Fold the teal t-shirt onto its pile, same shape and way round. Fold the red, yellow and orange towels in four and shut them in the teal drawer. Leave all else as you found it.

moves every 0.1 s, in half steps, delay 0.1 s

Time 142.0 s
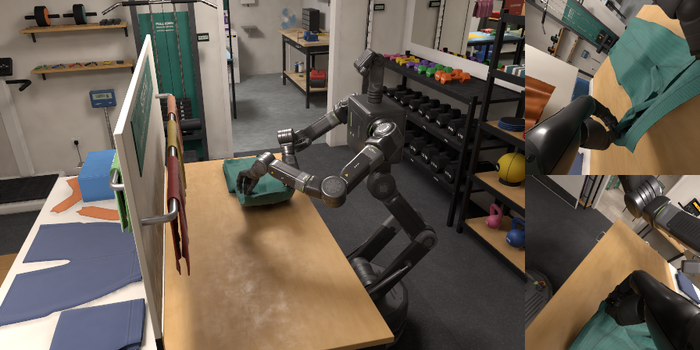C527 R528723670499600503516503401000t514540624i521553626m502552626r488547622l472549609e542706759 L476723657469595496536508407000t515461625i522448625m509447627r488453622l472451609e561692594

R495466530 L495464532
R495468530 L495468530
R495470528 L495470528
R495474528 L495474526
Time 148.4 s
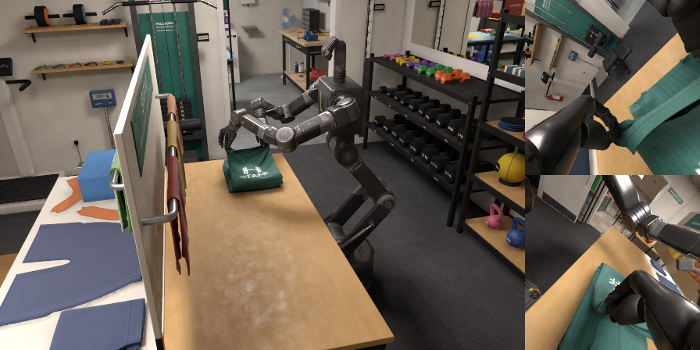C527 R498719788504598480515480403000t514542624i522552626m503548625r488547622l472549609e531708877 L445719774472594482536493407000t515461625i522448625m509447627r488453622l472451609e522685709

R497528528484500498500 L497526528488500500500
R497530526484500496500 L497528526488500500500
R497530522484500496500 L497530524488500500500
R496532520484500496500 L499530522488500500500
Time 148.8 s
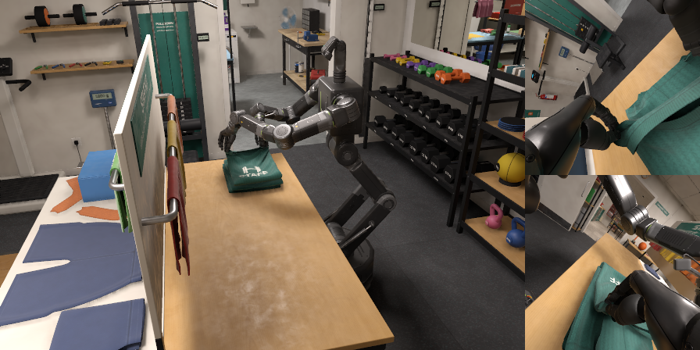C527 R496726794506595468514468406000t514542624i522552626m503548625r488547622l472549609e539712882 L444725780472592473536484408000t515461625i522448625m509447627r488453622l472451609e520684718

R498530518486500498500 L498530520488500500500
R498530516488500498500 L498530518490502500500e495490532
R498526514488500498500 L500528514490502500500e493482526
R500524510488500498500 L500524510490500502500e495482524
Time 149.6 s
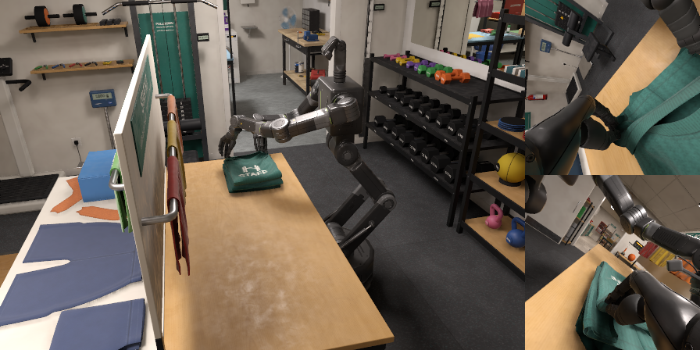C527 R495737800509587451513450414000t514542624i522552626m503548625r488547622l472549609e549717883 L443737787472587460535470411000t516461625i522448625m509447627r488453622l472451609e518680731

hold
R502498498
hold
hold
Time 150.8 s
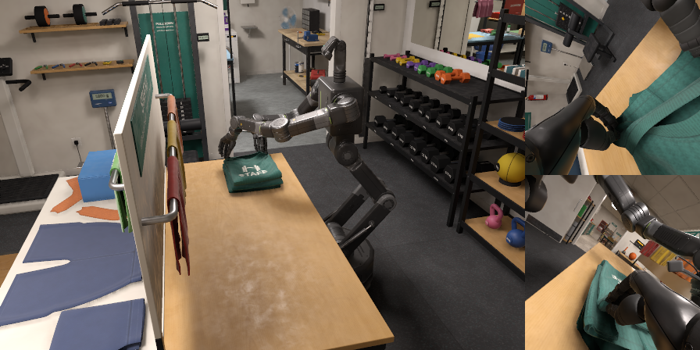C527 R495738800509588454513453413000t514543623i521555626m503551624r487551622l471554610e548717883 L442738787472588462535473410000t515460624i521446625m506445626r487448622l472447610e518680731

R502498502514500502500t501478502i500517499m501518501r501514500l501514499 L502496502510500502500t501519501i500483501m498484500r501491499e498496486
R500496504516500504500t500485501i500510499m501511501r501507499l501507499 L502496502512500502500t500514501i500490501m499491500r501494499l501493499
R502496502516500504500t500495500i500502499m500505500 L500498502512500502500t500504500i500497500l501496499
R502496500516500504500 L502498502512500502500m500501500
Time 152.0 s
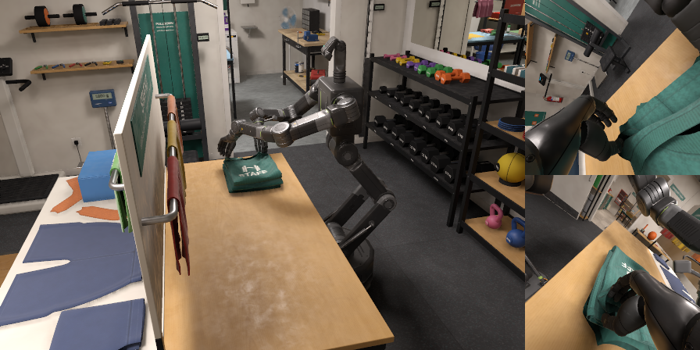C527 R494738803504598483515482403031t515524624i521569625m504570625r487570621l472571609e541711885 L442738790468593481536493407031t515476624i521430626m504431625r488430622l472428609e519683722

L502496498
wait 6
R502500498502500502500 L504500498502500500500
R500502496504500502500 L504502498504500500500
R500504496506500502500 L504504496504500502500
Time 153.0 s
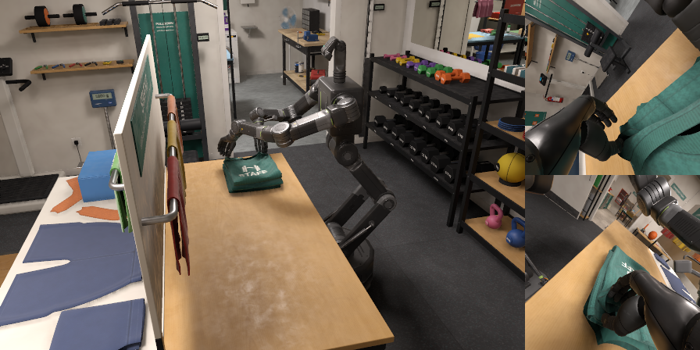C527 R494738803503599483515483403031t515524624i521569625m504570625r487570621l472571609e541711885 L442738790468593481536494407031t515476624i521430626m504431625r488430622l472428609e519683722

R500506496508500502500 L504506496504500502500
R502506498508500502500 L506506498504500500500
R500506498508500502500 L506506498506500500500
R500506498508500502500 L506506498506500502500
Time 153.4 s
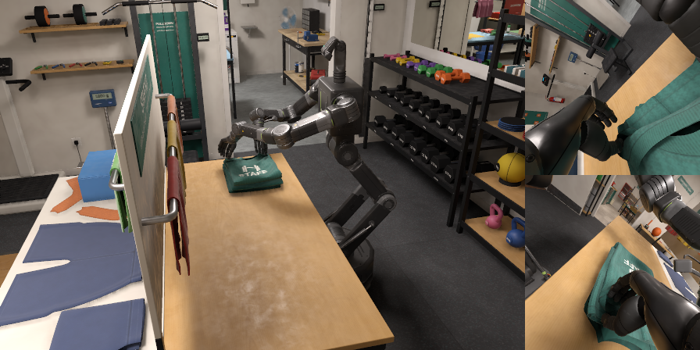C527 R494739803502599488515488402031t515524624i521569625m504570625r487570621l472571609e540711884 L442739790468593484536497407031t515476624i521430626m504431625r488430622l472428609e520685721

R500504496510500502500 L504506498506500502500
R500502496510500502500 L504502500506500502500
R500502496508500502500 L504502498506500502500
R500502498506500502500 L506500500504500502500
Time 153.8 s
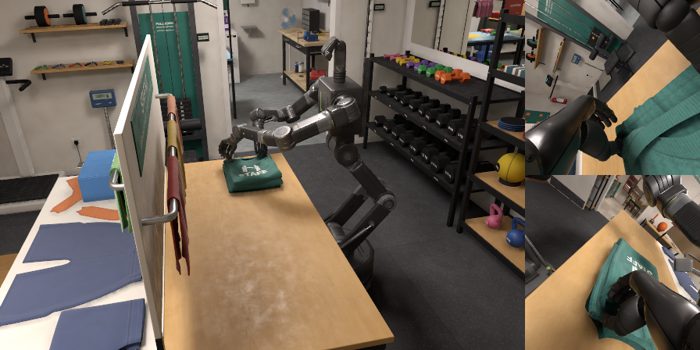C527 R493741803501600495515494401031t515524624i521569625m504569625r487570621l472571609e538710883 L443741790467594488536501407031t515476624i521430626m504431625r488430622l472428609e521687719

R500500500506500502500m500500501 L504500502504500502500e500498496
R500498504 L504498504504500502500
R500498506504500500500 L502498506504500502500
R498500510506500500500 L502498512504500502500
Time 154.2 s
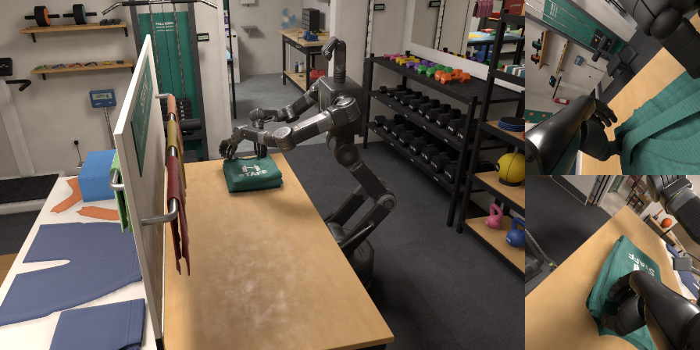C527 R493741803500600498515498401031t515524624i521569625m504569625r487570621l472571609e537710882 L443741791465593491536504407031t515476624i521430626m504431625r488430622l472428609e521687718

R496500512 L502498514504500502500
R496500516504500502500 L502498516
R498498518504500502500 L500498516502500502500
R498498518506500502500 L500498520504500502500
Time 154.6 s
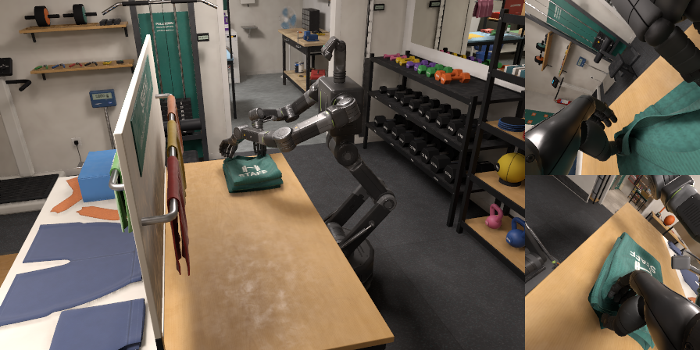C527 R492741806500600501515502401031t515524624i521569625m504569626r487570621l472571609e537709883 L443741794464593493536507407031t515476624i521430626m504431625r488430622l472428609e522688719

R496498518 L500498520504500502500
R496498518504500500500 L500498520504500502500
R496498520504500500500 L498498520
R496498520 L498498520502500502500
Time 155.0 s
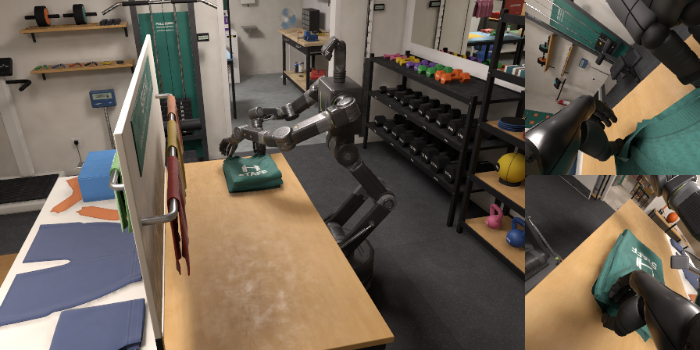C527 R491741811499600505515505401031t515524624i521569625m504569626r487570621l472571609e537707885 L443741799463593495536510407031t515476624i521430626m504431625r488430622l472428609e521689723

R498498518504500502500 L498496518502500504500
R498498516 L500496518t500499500
R498498516504500500500 L500498518502500502500e496490516
R498498516 L500498516t500498500e494486514
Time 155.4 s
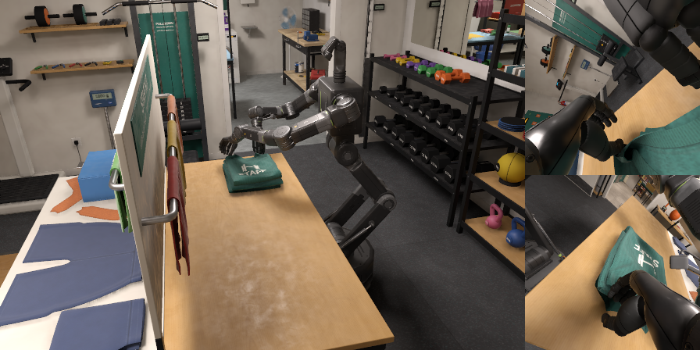C527 R490741815498600507515507401031t515524624i521569625m504569626r487570621l472571609e538706887 L442741803462592496536511407031t515477624i521430626m504431625r488430622l472428609e521689726

R498498514 L498496512502500502500e496488512
L500498506502500500500e498494508
L502496502
hold
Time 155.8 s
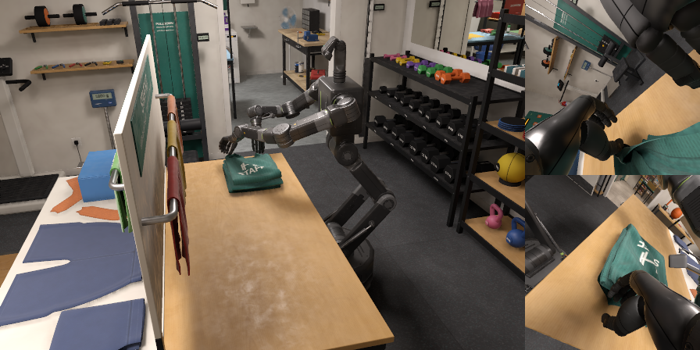C527 R489742818499600508515508401031t515524624i521569625m504569626r487570621l472571609e538705889 L442741806462592497536512407031t515476625i521430626m504431625r488430622l472428609e520686729

L502496498
hold
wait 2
R502492498 L502494498
R502488498 L502490498
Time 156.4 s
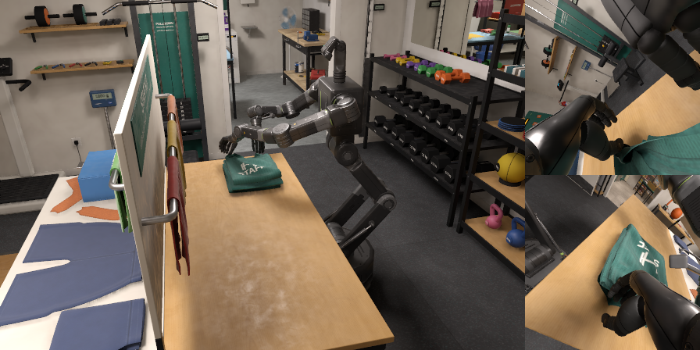C527 R489742818499600508515508402031t515524624i521569625m504569626r487570621l472571609e538705889 L442741806462592498536512407031t515476625i521430626m504431625r488430622l472428609e520686729

R502486500 L502486498
R502484500 L502484498t500498499
R502484500 L502482498
R502482500 L504484498e496486496
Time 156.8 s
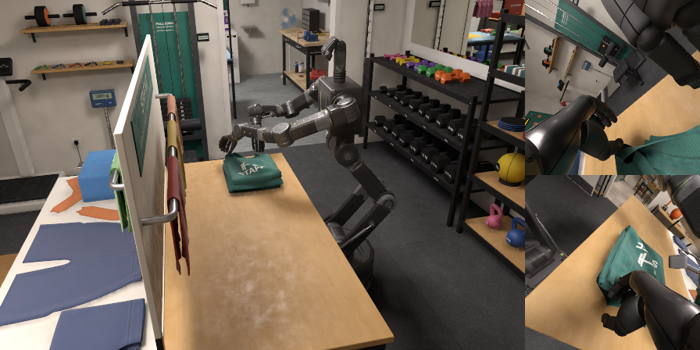C527 R489739818499600508515508402031t515524624i521569625m504569626r487570621l472571609e538704889 L441739806462592498536513407030t515475624i521430626m504431625r488430622l472428609e520686728

R502482500 L504484498t500501500e496484494
R502480500 L502480498t500502501
R502480500 L502478496
R502478500 L504478496
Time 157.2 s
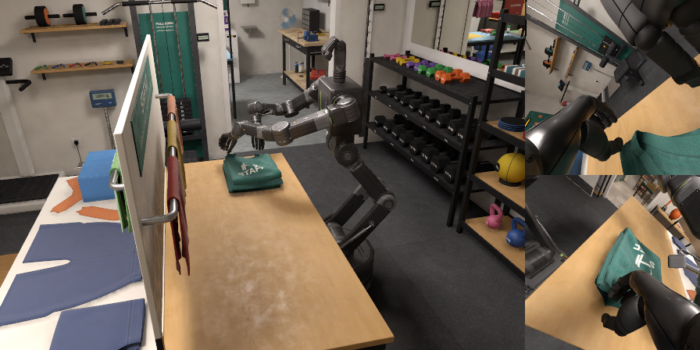C527 R489736818499600508515508401031t515524624i521569625m504569626r487570621l472571609e537703889 L442736806462592498536513407029t515475624i521430626m504431625r488430622l472428609e519683727

R502478500 L504478496
R502476502 L502476496
R500476502 L502474494
R500474502 L504472494
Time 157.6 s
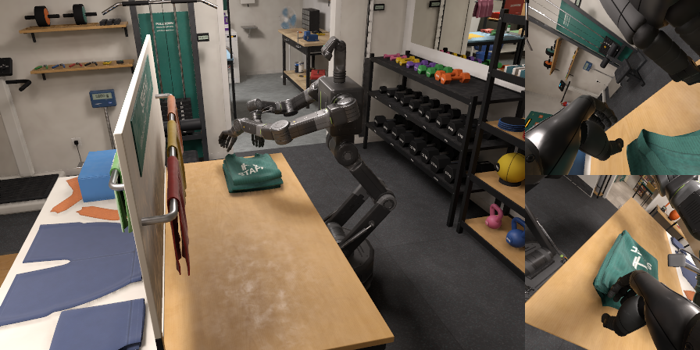C527 R489732819499600508515508402031t515524624i521569625m504569626r487570621l472571609e536702890 L442732805462592498536513407031t515476625i521430626m504431625r488430622l472428609e518681725

R500472502500504500500 L504470492502494498500
R500470504498510500500 L506468488502490496500
R500470508496512500500 L507464478502488494500
R498468510496514500500 L511462468502486492500
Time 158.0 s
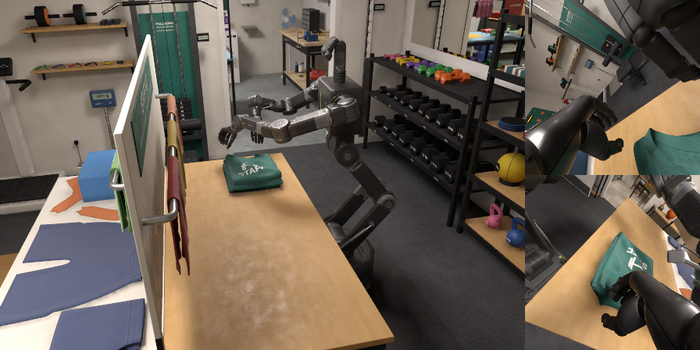C527 R489726820499600507512508401031t515524624i521569625m504569626r487570621l472571609e535700890 L442726804463593497539513409031t515476625i521430626m504431625r488430622l472428609e518678723

R496466514496514500500 L515460458502484492500
R496464514496514500500 L519458448502484492500
R496464516496514500500 L521456441502484492500e507474444
R494466518498516500500 L523460437504484492500
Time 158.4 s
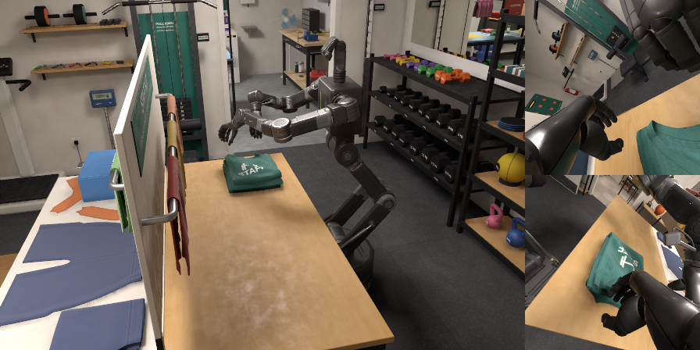C527 R488720822500600504502504400031t515524624i521569625m504569626r487570621l472571609e536697894 L445718795469595494550511414031t515476625i521430626m504431625r488430622l472428609e518675714

R494468518496516500500 L524462433504484492500
R494472518496516500500 L526468431502484492500
R494474518496514500500 L524472433502484492500
R494478516496516500500 L524478433502484492500
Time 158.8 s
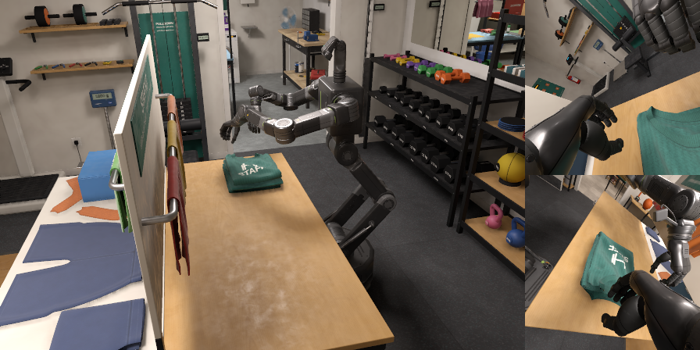C527 R486713827500600501490501400031t515524624i521569625m504569626r487570621l472571609e538695897 L450711782475596493560510421031t515476625i521430626m504431625r488430622l472428609e521671701

R494482514496520502500 L526482433504482494500
R496484512496522502500 L526486435506480498500e529492441
R496484514496524504500 L528490433508480498500
R496486512496524504500 L530490431508480498500
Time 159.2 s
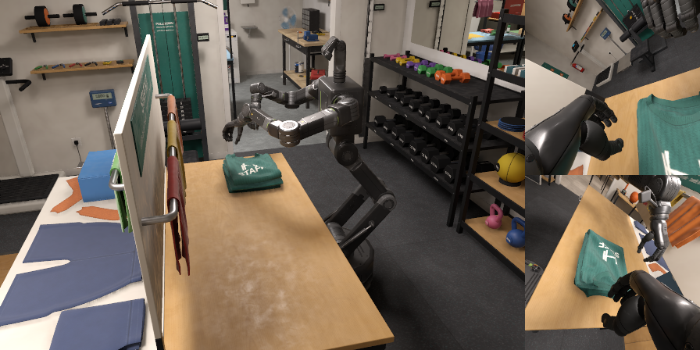C527 R485709830499600498477498403031t515524624i521569625m504569626r487570621l472571609e541693900 L455707768479598493570510430031t515476625i521430626m504431625r488430622l472428609e526670690

R494486512496524504500 L532490431506480498500
R494488512496524502500 L530490431506480500500
R496488512496524502500 L532492431506480500500
R496488510496522502500 L532492431506480498500
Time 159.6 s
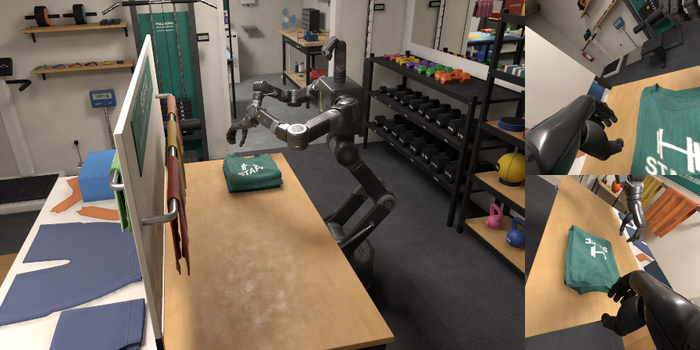C527 R483707833496600496460494409031t515524624i521569625m504569626r487570621l472571609e545691904 L462705754481598495580513442031t515476625i521430626m504431625r488430622l472428609e535670677

R496488510496522504500 L534492431506482498500
R496490510496522504500 L534494429506482498500
R496492510496520502500 L534494431506482500500
R496490510496520502500 L534494433506482500500e555490457
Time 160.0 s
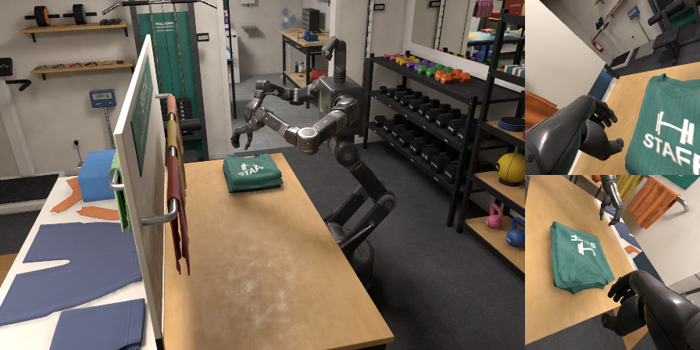C527 R482705835493600493446491417031t515524624i521569625m504569626r487570621l472571609e549690907 L468704740482598497588515454031t515476625i521430626m504431625r488430622l472428609e545670667

R496492508496520502500 L533496437506484498500
R496494508496518504500 L533496437506484498500
R496494508496518504500 L533496439506486500500
R496496508496516502500 L531496441504486500500
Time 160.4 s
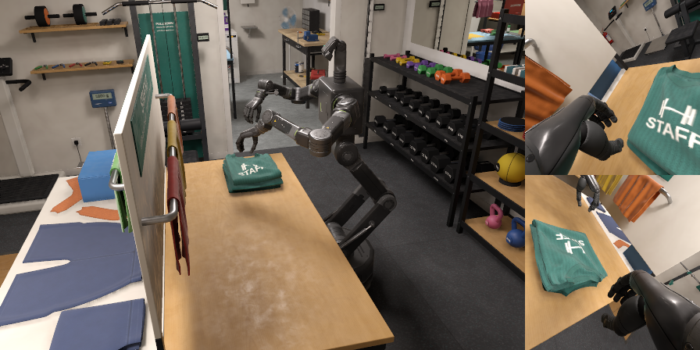C527 R480704837491599491434487426031t515524624i521569625m504569626r487570621l472571609e552689909 L475704726482598500593516466031t515476625i521430626m504431625r488430622l472428609e557669658

R496496506498516502500 L531496443504486498500
R496496506498516502500 L529498445504486498500
R496496506498514502500 L527498447504488500500
R496498506498512502500 L525498451504490500500
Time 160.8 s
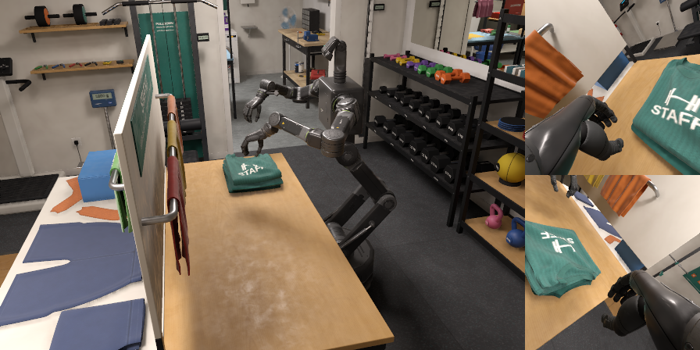C527 R479703839488599490426485434031t515524624i521569625m504569626r487570621l472571609e554688910 L482703714483598501596517476031t515476625i521430626m504431625r488430622l472428609e569667653

R498498506498512502500 L523498455504490498500
R498498506498512500500 L521500461502490498500
R498498502498506500500 L513498478
L504498492
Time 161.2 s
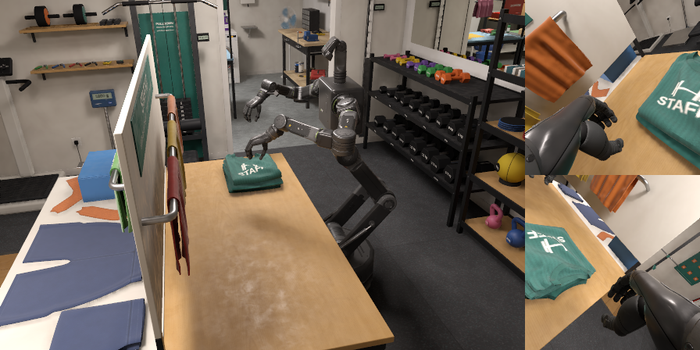C527 R479703840486599490421483442031t515524624i521569625m504569626r487570621l472571609e555688911 L487703705483599502597517484031t515476625i521430626m504431625r488430622l472428609e579665649

hold
hold
hold
hold
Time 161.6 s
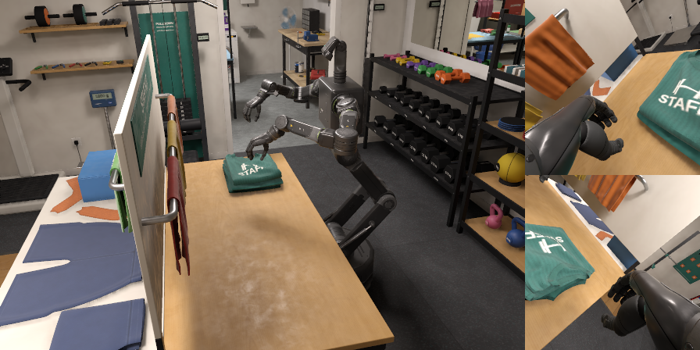C527 R478703840486598490420483442031t515524624i521569625m504569626r487570621l472571609e555688911 L487703704483599502597517485031t515476625i521430626m504431625r488430622l472428609e580665649

hold
L498500502
hold
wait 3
Lt515493500i501490501m500495502r500499500
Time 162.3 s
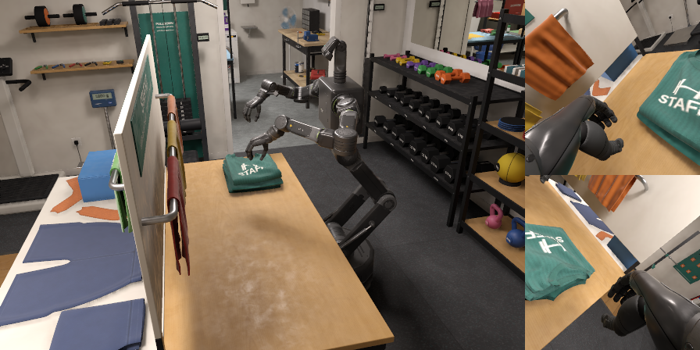C527 R478703840486598490420483442031t515524624i521569625m504569626r487570621l472571609e555688911 L487703704483599502597517485031t515476625i521430626m504431625r488430622l472428609e580665649

Lt539476492i502465497m500476504r499488502l499496500
Lt550456477i504439482m500443496r498468501l494481497
Lt537442461i505441474m500428480r496440486l491467491
Lt504440455i504462476m500448479r496440475l490459481
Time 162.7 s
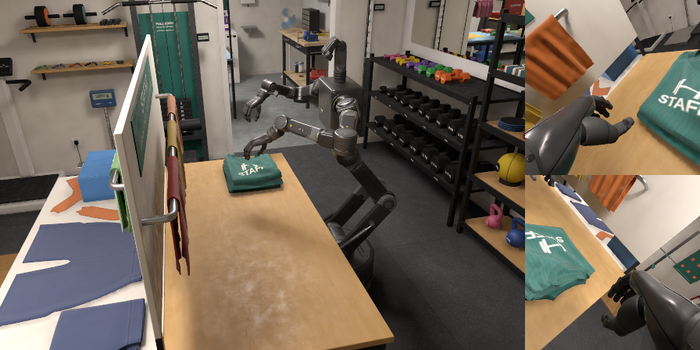C527 R478703840486598490420483442031t515524624i521569625m504569626r487570621l472571609e555688911 L487703704483599502597517485044t561446613i524384618m504391628r486409624l469417608e580665649

Lt486459469i502485486m501476484l494472483
Lt487481485i501494493m501492492l497485488
Lt492495498m500493492r499494494l499493493
L500500502i500498498m500494494l499495495
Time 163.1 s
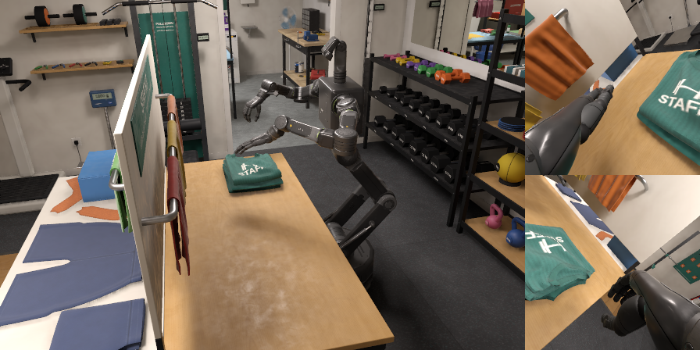C527 R478703840486598490420483442031t515524624i521569625m504569626r487570621l472571609e555688911 L487703704483599502597517485027t557397574i527358598m505352607r483358600l461382590e580665649

L500502512502504502500l499496496
L501506524502506504500
L501508532502508506500
L501512534502508506500
